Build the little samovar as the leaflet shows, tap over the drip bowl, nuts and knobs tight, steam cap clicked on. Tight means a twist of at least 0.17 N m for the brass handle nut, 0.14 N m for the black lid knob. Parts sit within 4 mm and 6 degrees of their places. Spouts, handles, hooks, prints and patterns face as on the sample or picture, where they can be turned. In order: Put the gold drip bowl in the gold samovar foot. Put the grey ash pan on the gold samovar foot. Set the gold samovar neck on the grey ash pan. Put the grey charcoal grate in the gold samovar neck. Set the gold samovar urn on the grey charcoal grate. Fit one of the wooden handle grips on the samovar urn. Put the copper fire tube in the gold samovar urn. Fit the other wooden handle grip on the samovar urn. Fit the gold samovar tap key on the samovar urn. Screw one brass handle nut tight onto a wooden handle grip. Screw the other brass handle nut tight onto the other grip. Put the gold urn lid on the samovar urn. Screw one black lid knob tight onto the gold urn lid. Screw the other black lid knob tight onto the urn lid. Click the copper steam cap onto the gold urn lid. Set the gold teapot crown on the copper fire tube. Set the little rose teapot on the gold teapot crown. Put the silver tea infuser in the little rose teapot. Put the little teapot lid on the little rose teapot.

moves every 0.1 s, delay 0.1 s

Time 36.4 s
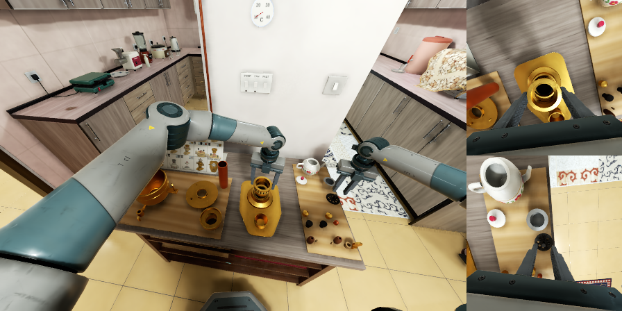C543 R625662359500600500592500462034e653580279 L533653362499600500595501470084e457557337

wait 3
R497498499 L498498498
hold
hold
L498498499
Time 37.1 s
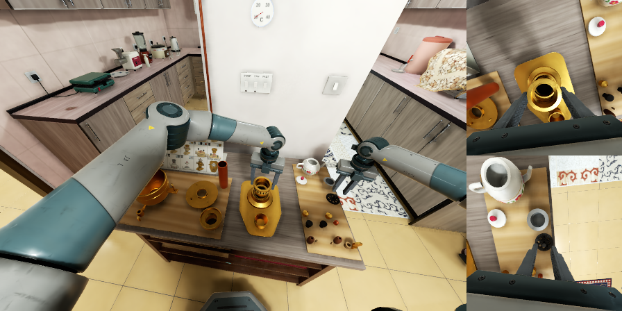C543 R624662359500600500592500462034e653580279 L533653361499600500595501470084e456557337

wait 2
L499499499
L499501500
L500504500
L500505500501500499500
L500506499
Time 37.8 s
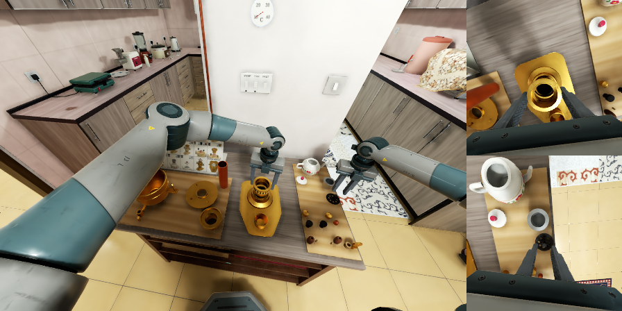C543 R624661359500600500592500462034e653580280 L533654362499600500595501470084e457557337

L499506499
L499506499
L499506499
L499505499
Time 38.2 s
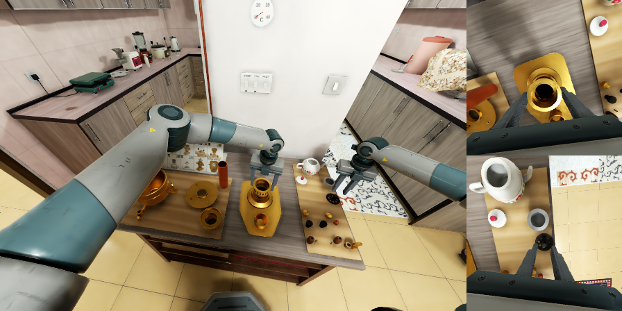C543 R624661359500600500592500462034e653580279 L533656362500600501595500470084e456559337

L499505499
L499505499
L499506499
L499506499
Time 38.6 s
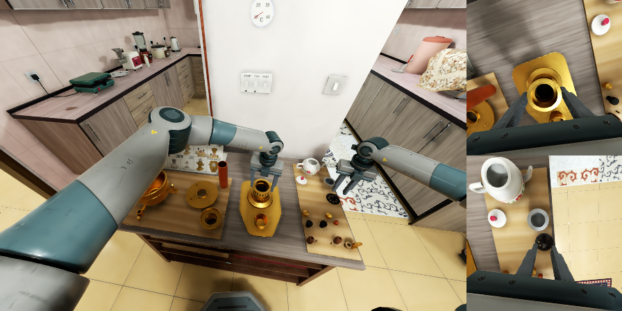C543 R624661359500600500592500462034e653580279 L533658362500600500595500470084e457560337

L499506499
L499506498
L499506498
L499504498
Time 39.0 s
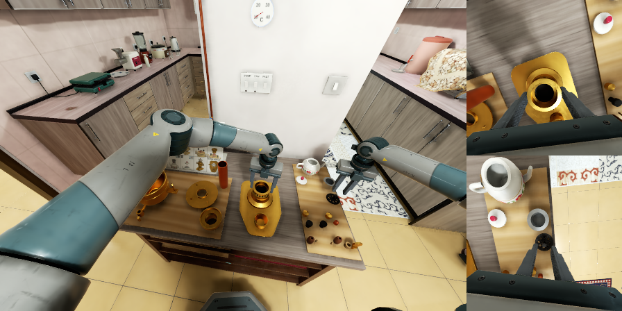C543 R624661359500600500592500462034e653580279 L533661362500600501595500470084e457562336

hold
L499500499
hold
L499498499
hold
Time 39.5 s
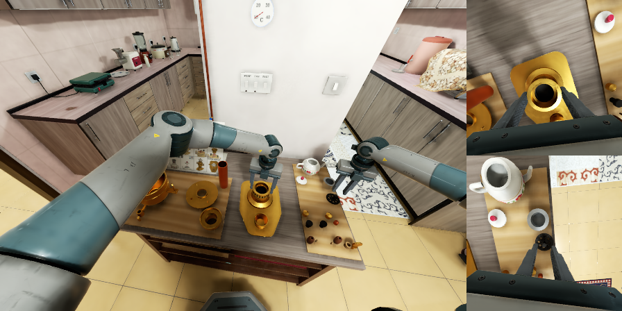C543 R624662359500600500592500462034e653580280 L533662362500600501595500470084e457563337

hold
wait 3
L499499499500500500516
hold
hold
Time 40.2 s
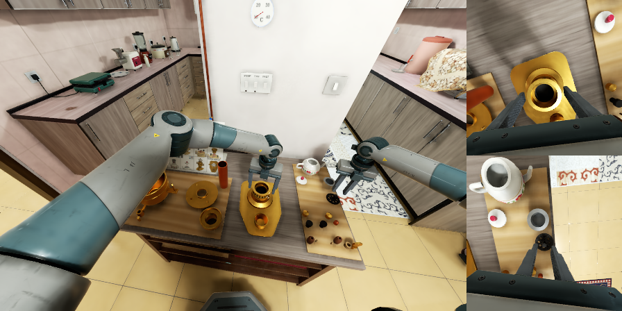C543 R624661359500600500592500462034e653580280 L533662362500600501595500470100e457563336

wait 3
R499508499 L498486498
R499517498 L495472498500499500500
R499524498 L483459498500497500500
R499525499 L467454498500495500460
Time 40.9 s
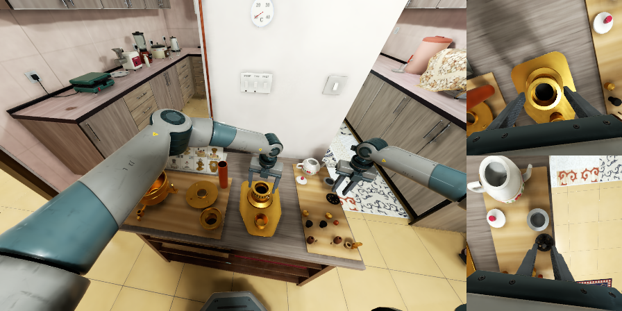C543 R624664359500600500592500462034e653581280 L533659362500600500595500470100e457561337

R499521499 L450456497500494500460
R499516499 L436460497500493500460
R499509499 L427468496499493500467
L422474495499492500500e427476494
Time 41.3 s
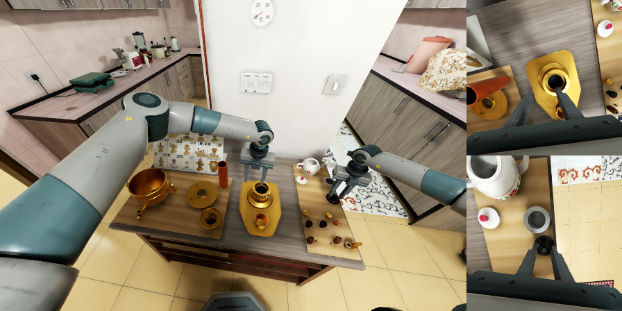C543 R624671359500600500592500462034e652584280 L520645362500600501597500476060e442550338

L420480495499492500500e427480490
R499499499501500500466 L419484495499491500500e428482486
L418487495499491501500
L418489495499491501500
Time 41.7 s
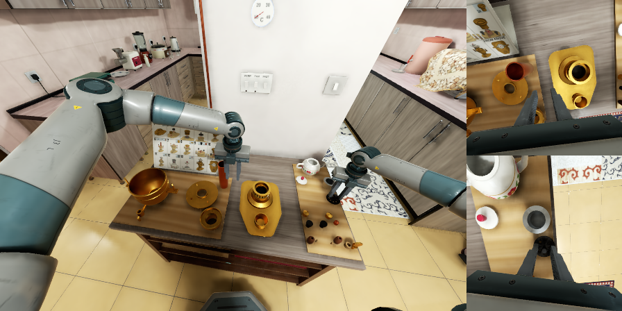C543 R625673359500600500592500462017e652585280 L496638361501600501599500484035e418542335

L418491495500491501500
L418493495500491500500
L418494495500490500500e434495467
L418495495499490500500
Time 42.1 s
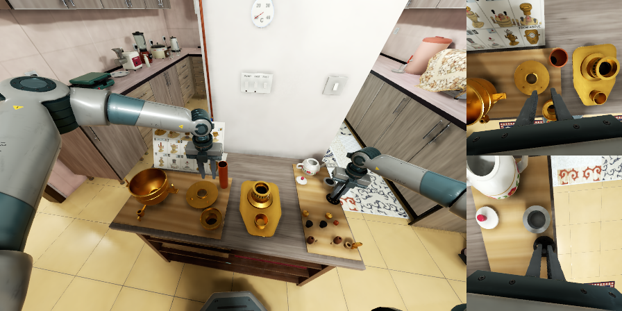C543 R625673359500600500592500462013e652585280 L470635360500600501600500494035e395540328

L418496495499490500500
L418497495499491501500
L417499495500491501500e448503459
L417500495500491501500e451503457
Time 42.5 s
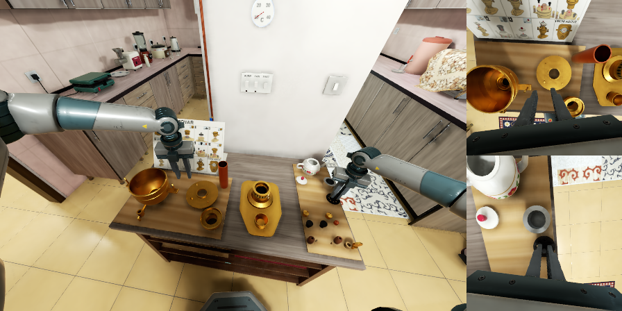C543 R625673359500600500592500462013e652585280 L444634359501600500600499505035e375539315

L418500495500491500500e454505456
L418501496500491500500e458507456
L419502496500491500500e463509458
L420503495500492501500e468509460
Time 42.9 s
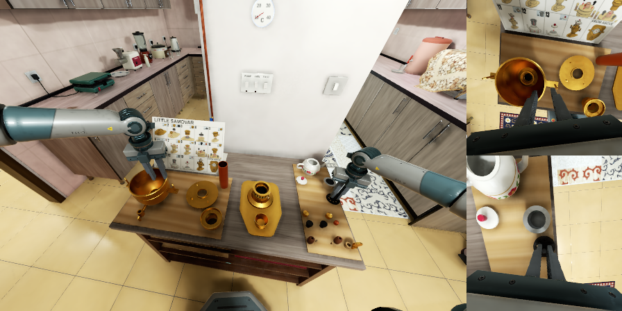C543 R625673359500600500592500462013e653585280 L418634358501600500599499515035e359541301

L428503495500492501500e474508465
L437504496500492501500e480506471
L451504497500493500500e486506479
L463504498500494500500
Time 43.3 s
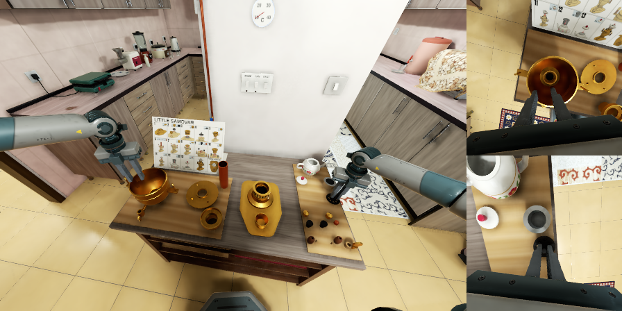C543 R625672359500600500592500462013e653585280 L395635356500600500597500524035e349543288

L478503498500496501500
hold
L496500499
hold
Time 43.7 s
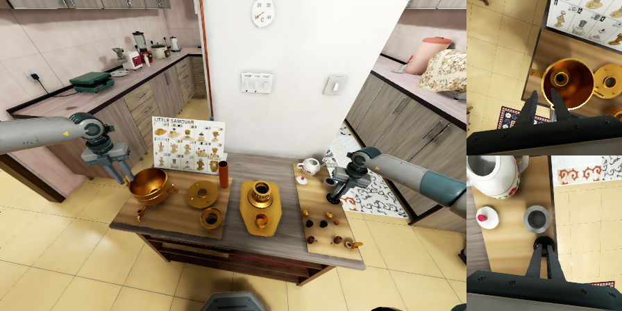C543 R625672359500600500592500462013e653585280 L385636356500600500596500529035e347544284

hold
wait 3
R501499499 L501499499
hold
hold
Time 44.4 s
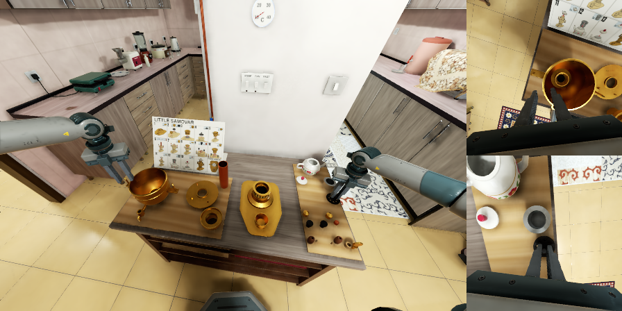C543 R625672359500600500592500462013e653585280 L385636356500600500596500530035e347544284

hold
R499486499 L500510499500499499500
R496473499 L500521498
R484460500 L500531498
R469456500 L499536498
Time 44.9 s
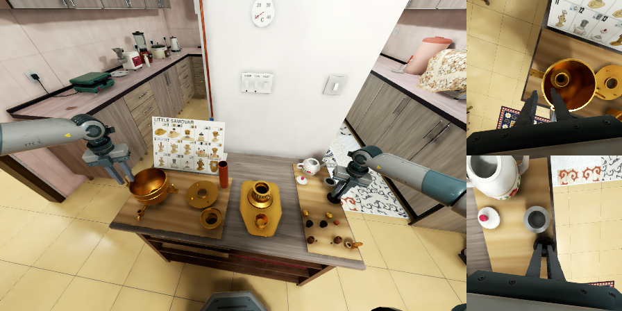C543 R625670359500600500592500462013e653583280 L385639356500600500595500530035e347545284

R452456501 L499536498501500500500
R439460501 L499533498
R431465502 L500527498
R426470502 L500519499
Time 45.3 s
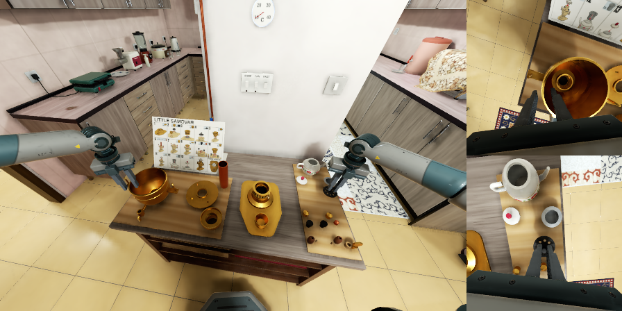C543 R613656359500600501592500462013e652581284 L385650356500600500595500530035e347550286

R424475501 L500511499
R423478501 L500505499
R422481501
R421484502 L500500499500500500466
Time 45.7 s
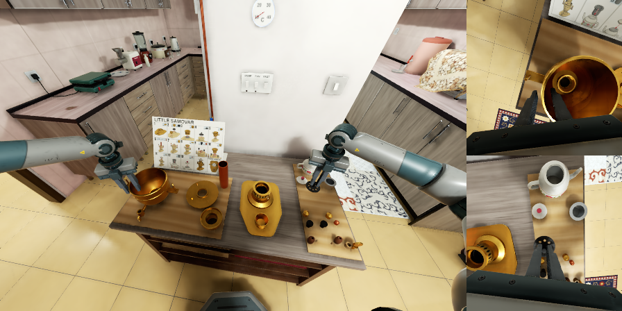C543 R589648360500600500592500462013e644584295 L385655356500600500595500530035e348552287

R420487502
R420490502
R421494502
R424499501e447503542
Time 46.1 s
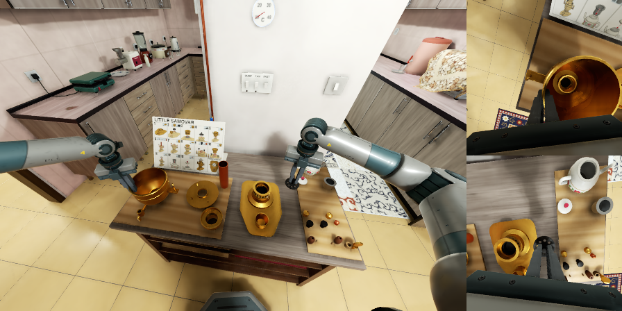C543 R564644361500600500592500462013e631588310 L385656356500600500595500531004e348552287

R432505501e451498537
R442510501e458498529
R459515500
R474517499
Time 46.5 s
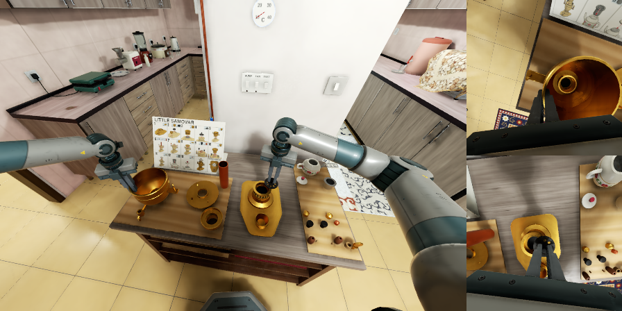C543 R541645362501600500592499462013e615589322 L385656356500600500595500531004e349552287

R488513499
hold
hold
R500500499
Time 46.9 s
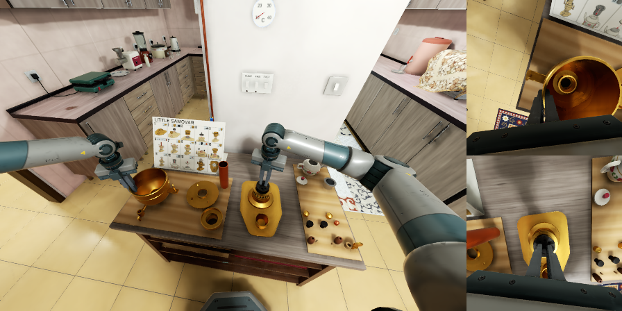C543 R534650362500600500592500462013e610591324 L385656356500600500595500531004e349552287

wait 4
R502499499
R503499499
hold
hold
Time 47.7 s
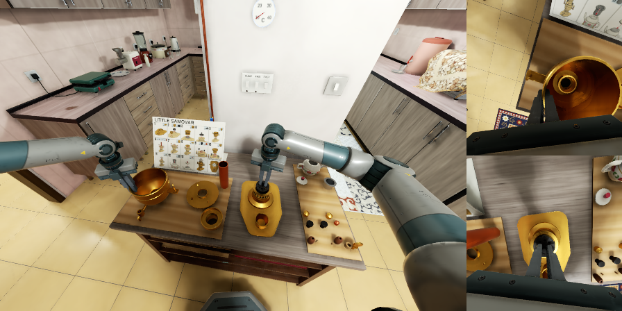C543 R534650362500600500592500462013e610591324 L385656356500600500595500531004e349552287

hold
R501499499
hold
R501500499
R500502499
R500505499
R500506499
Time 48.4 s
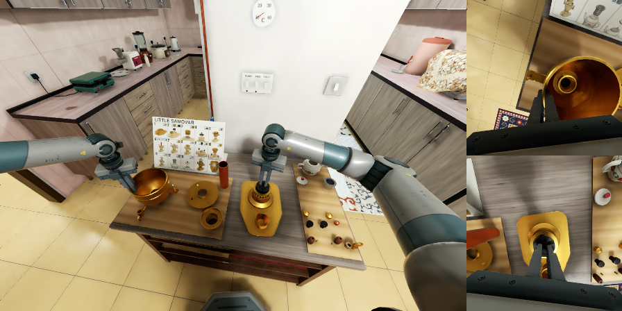C543 R535650362500600500592500462013e610591324 L385656356500600500595500531004e349552287

R501506499
R501506499
R501506499
R501506499
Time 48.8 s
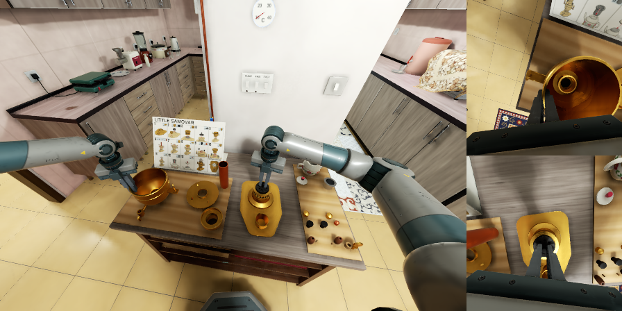C543 R534653362500600500592500462013e610592323 L385656356500600500595500531004e349552287

R501506499
R501507499
R501507499
R501506499
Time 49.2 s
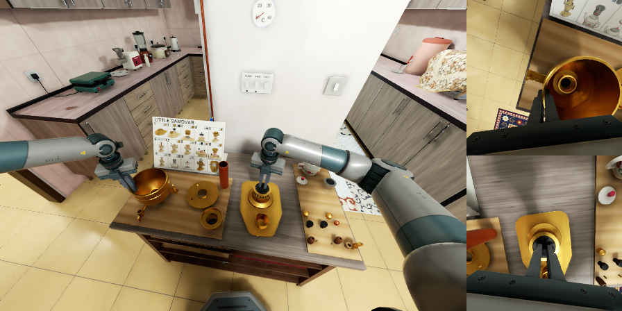C543 R534655362500600500592500462013e610593323 L385656356500600500595500531004e349552287

R501506499
R501506499
R501505499
hold
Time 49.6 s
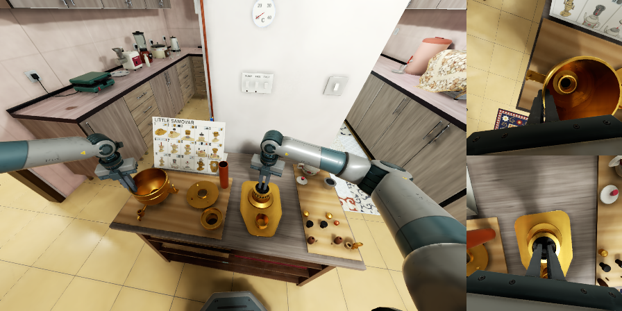C543 R534657362500600500592500462013e610595323 L385656356500600500595500531004e349552287

R501499499 L501498499500500500500
hold
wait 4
R501499499500500500514
hold
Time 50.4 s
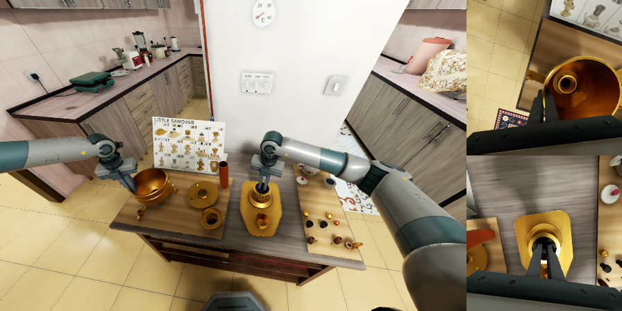C543 R534658362500600500592500462013e610595322 L385656356500600500595500531004e349552287

hold
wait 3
R502488498500501500500 L501484499
R504477496500502500500 L502469499
R512470491500507500500 L509451499
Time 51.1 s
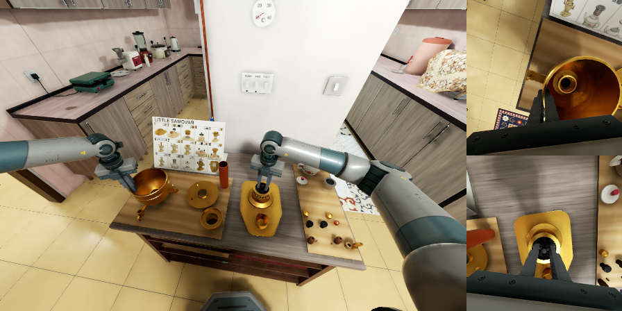C543 R534657362500600500592500462027e610594322 L385656356500600500595500531004e349552287

R522470482500512501514 L517438499
R537477471500516501500 L531432499e502474499
R549484463500518501500 L541435499502499497500e506475505
R557493457499520500500 L550443500e513476515
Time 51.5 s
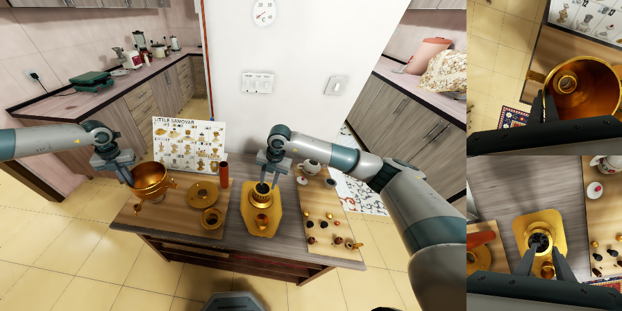C543 R540648358500600500588500452041e617591320 L389641355498600499595503531004e349546286

R561499455499521500500 L556451499501499497500e516479519
R562504453499522500500 L559458499e520480523
R562507452499522500500 L562464498e523481526
R561509452500523500500 L564468498501499497500e526482528
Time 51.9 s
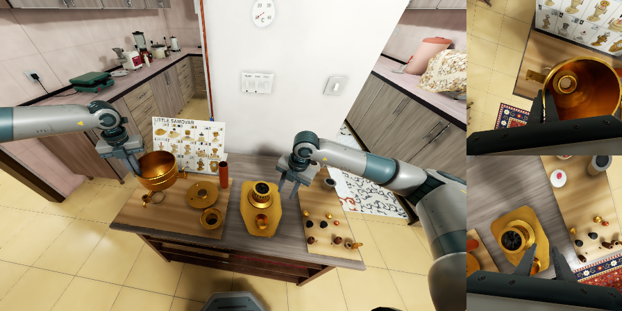C543 R558647344499600500575501434041e634589306 L404626355497600499595503532004e353538291

R561511453500523500500 L566471498e529483530
R561513453500523500500 L566474498e532485531
R560514454499523500500 L567476498e535484531
R559516454499523500500 L567479498501499497500e538484531
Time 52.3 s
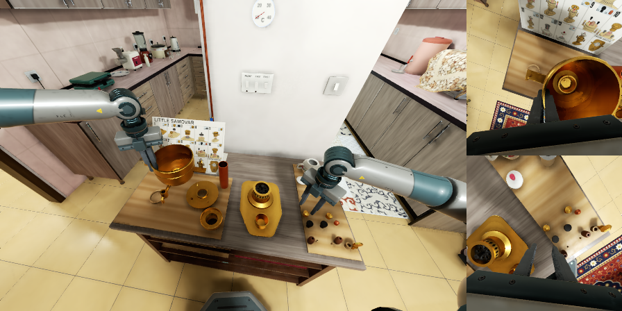C543 R577651330499600501556501417041e650584285 L424618355497600500594503533004e362532302

R556516456499522500500 L567482498e540487531
R551515460500521499500 L567484499e543489531
R544514466500520499500 L568486499e544491530
R533512473500518500500 L568488498501500496500e546492528
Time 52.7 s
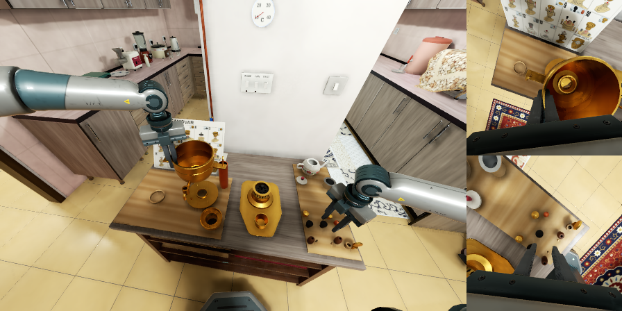C543 R595656316499600500534500406041e661574264 L445613356497600500594503534004e376527313

R524510480500516500500 L568490498e549493527
R514507487500512500500 L568492498501499496500e550495525
R507503493 L567494498e551498524
L567497498e553500522
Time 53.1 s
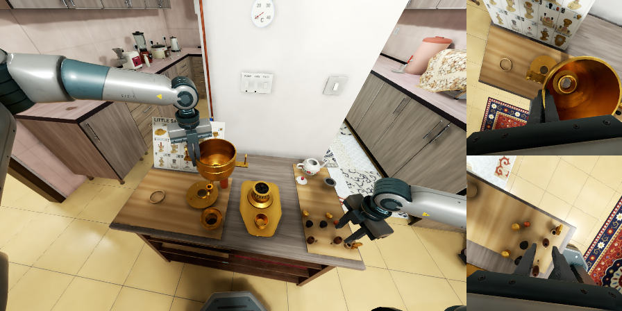C543 R604660309500600500516500401041e664566254 L467611356497600499594503534004e393524322

L567499498e554504521
L567503498501500496500e555506519
L566506498501499496500e556509517
L565512498e556512515
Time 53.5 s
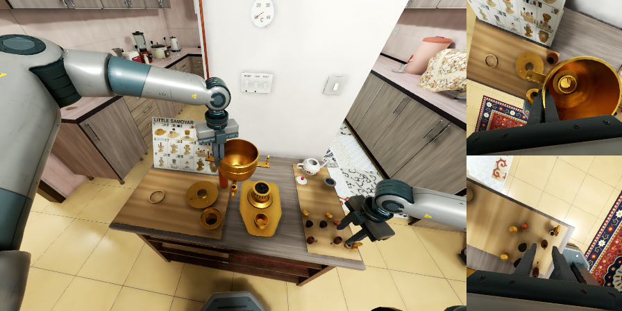C543 R605661309500600500513500401041e664566253 L488612355497600499594503535004e411524330

L562518498e554516513
L554525498e548523512
L544530499e539527510
L529531499e525524507
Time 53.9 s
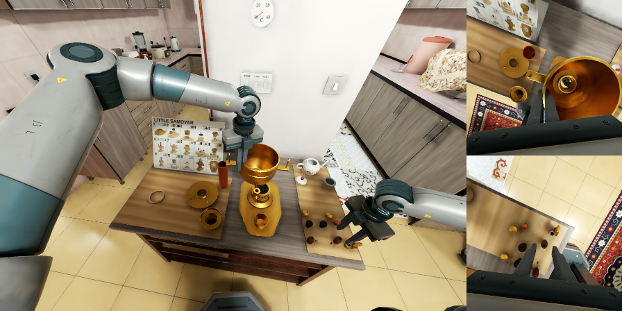C543 R605661309500600500513500401041e664566254 L508618355497600499593503536004e430528334

L516527499
L506516499502499497500
hold
hold
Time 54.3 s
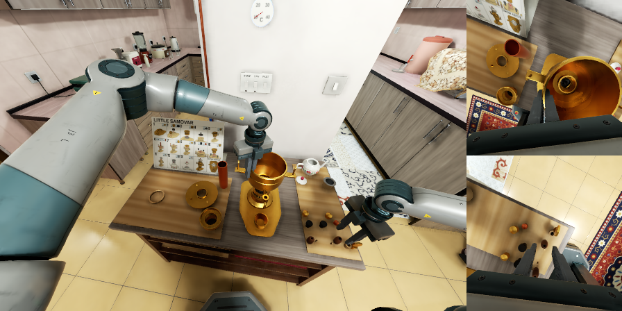C543 R604661309499600500513500401041e664566253 L516629355497600499593503536004e438534336

hold
L500496499501500496500
L500496499501500495500
hold
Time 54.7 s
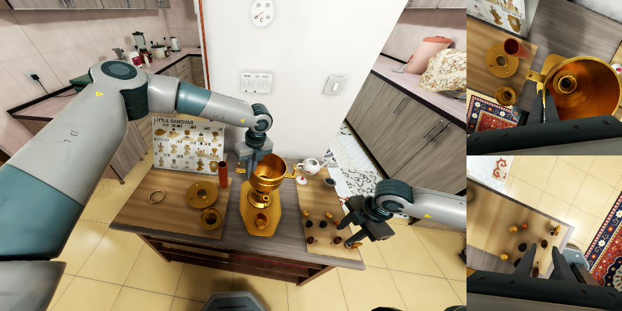C543 R605661309499600500513500401041e664566254 L516629355497600500593503537005e439535336

L499495499501500495500
hold
hold
hold
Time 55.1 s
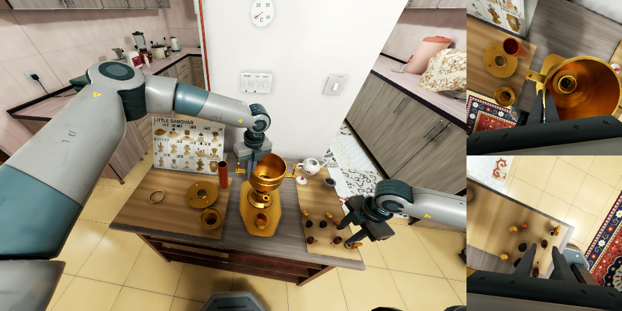C543 R605661309499600500513500401041e664566253 L516630355499600500593501537004e437535336

hold
hold
R498498498 L500494499501500496500
R497498498
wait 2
